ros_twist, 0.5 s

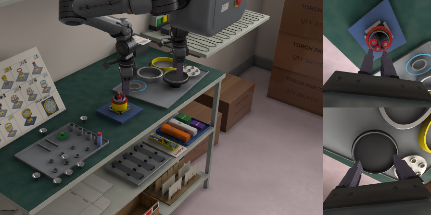R 276 -272 89, -1 0 -100, 69 -72 -1, 78. L 316 82 116, 1 0 -100, 71 -71 1, 22. Base. Camera -791 1467 1125, 47 -71 -53, -82 -57 4

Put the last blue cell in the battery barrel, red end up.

right_twist: {linear: {x: 0.000, y: 0.000, z: 0.000}, angular: {x: 0.00, y: 0.00, z: 0.00}}
right_gripper: {position: 0.078}
left_twist: {linear: {x: -0.045, y: 0.165, z: 0.098}, angular: {x: 0.00, y: 0.01, z: 0.00}}
left_gripper: {position: 0.034}
cmd_vel: {linear: {x: 0.000, y: 0.000}, angular: {z: 0.000}}
